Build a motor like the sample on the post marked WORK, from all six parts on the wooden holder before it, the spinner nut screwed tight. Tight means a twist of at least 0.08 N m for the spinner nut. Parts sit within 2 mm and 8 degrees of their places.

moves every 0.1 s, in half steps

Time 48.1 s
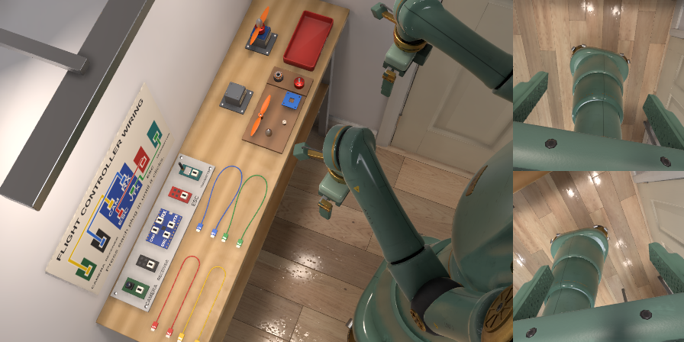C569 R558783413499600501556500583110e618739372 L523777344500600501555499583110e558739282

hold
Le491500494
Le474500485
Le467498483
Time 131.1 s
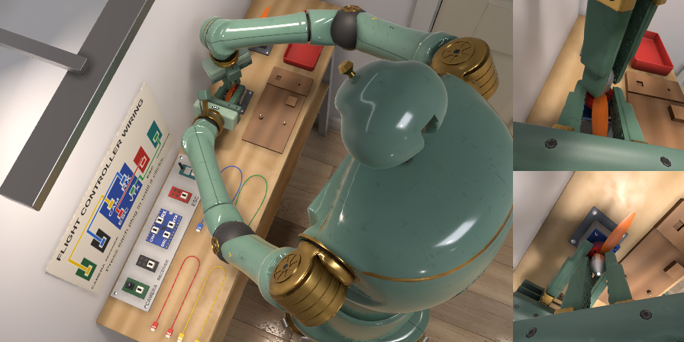C569 R461829435501600500590499543017e533776437 L462834437535534587593500462027e468799323

R500498500501538502500
R500500500500520500500
hold
hold
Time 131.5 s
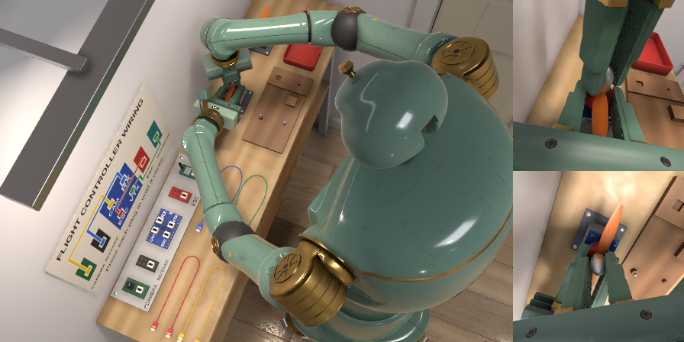C569 R461829435500600500596500527017e533777437 L462834437535534587593500462027e468798323

R502500499500500500517 L500500500500498500521
hold
hold
R500498500
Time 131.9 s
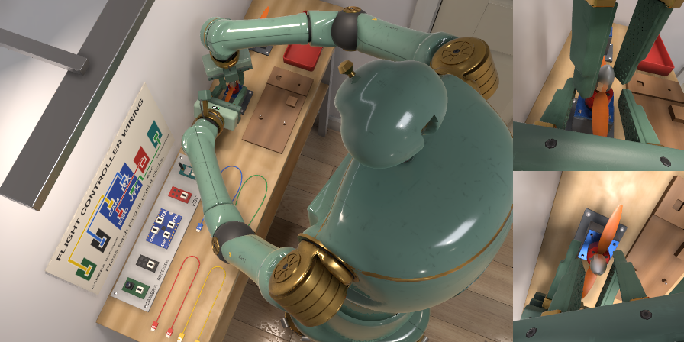C569 R461830435500600500596500527034e533777437 L462834437535534587593500463048e468799323

R500494500 L499498496
R500474500500494500500 L492490478
R500452500500486500500 L483482456
R500432497500480500500 L478474437
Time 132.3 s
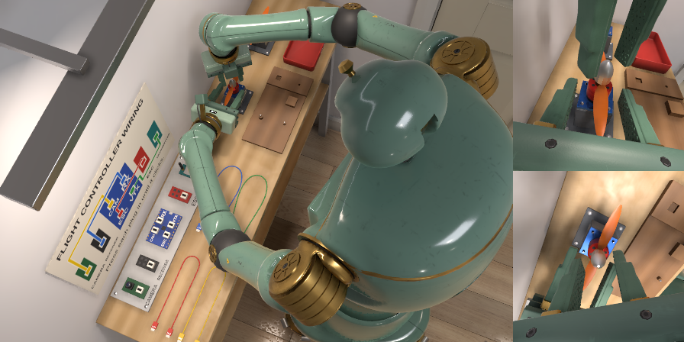C569 R461824435500600500595500531034e533774438 L459832432534535587593500463048e466800317

R502422499500478500500 L474472427
R500428500500480500500 L476474436
R500446500499484498500 L484480451
R500472500 L491486474
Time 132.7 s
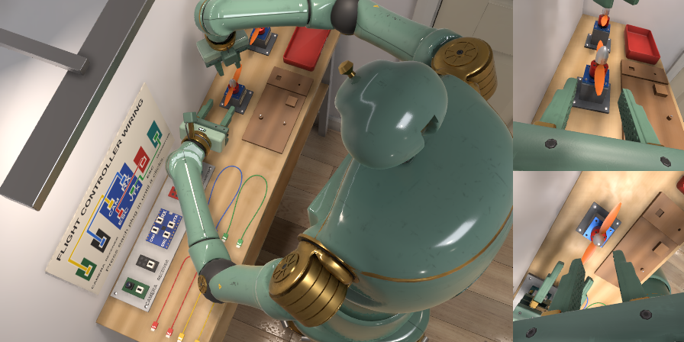C569 R461809434500600500589500545034e532767442 L454827419534535587593501464048e461801302

R500490500
hold
hold
hold
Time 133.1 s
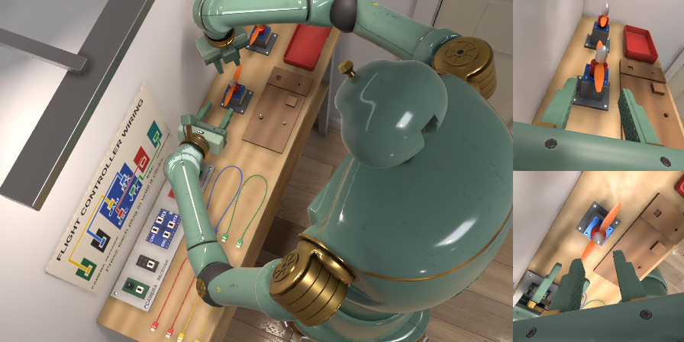C569 R461808435500600500589500546034e532766442 L454827418534534587593500463048e460801301

hold
L502500499
hold
hold
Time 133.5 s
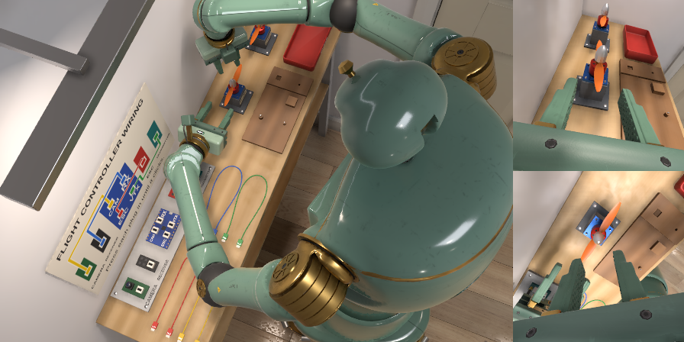C569 R461808435500600500589500546034e532766442 L454827418535534587593500463048e460801301

hold
hold
hold
hold
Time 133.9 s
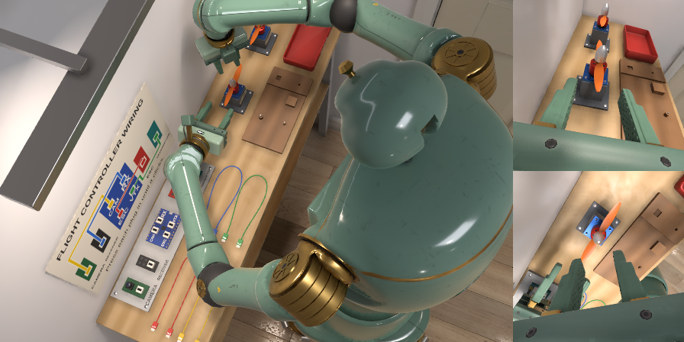C569 R461808435500600500589500546034e532766442 L454827418535534587593500463048e460801301

done
